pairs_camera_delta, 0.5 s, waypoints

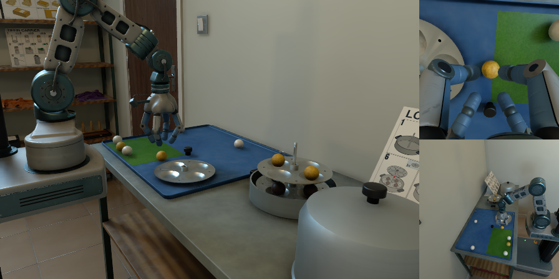R -162 -3 1167, -1 96 29, 15 -29 95, 43, tips 0 -31 157, 31 0 157, 0 31 157, -31 0 157. Base. Camera 1243, 1 -96 -29

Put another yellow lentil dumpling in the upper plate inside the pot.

position x=-4 y=+52 z=+18 rotation rx=-0.1 ry=-0.1 rz=+0.1 grip=-1 thumb thumb_x=+0 thumb_y=+1 thumb_z=+0 index index_x=+0 index_y=+0 index_z=+0 middle middle_x=+0 middle_y=+0 middle_z=+0 ring ring_x=+0 ring_y=+0 ring_z=+0 | base forward=+0 left=+0 turn_left=+0.0
